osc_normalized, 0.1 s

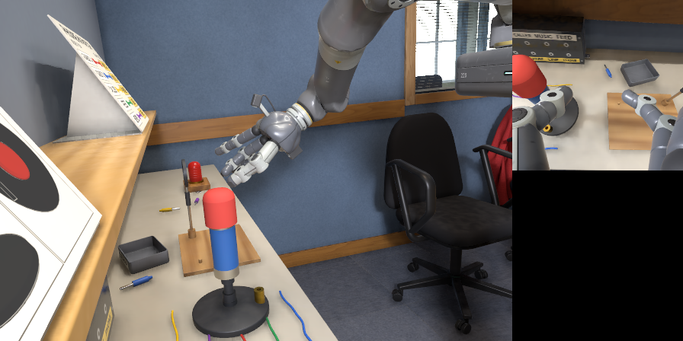R 619 -117 247, 82 16 -55, 19 -98 0, 69, tips 0 -48 176, 30 123 159, 0 45 178, -30 123 159. Base. Camera 587 650 430, -2 -97 -23, -100 4 -8

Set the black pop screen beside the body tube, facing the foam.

[0.055, -0.158, -0.061, 0.000, 0.000, 0.000, 0.08, 0.000, 0.000, 0.000, 0.000, 0.000, 0.000, 0.000, 0.000, 0.000, 0.000, 0.000, 0.000, 0.000, 0.000, 0.000]
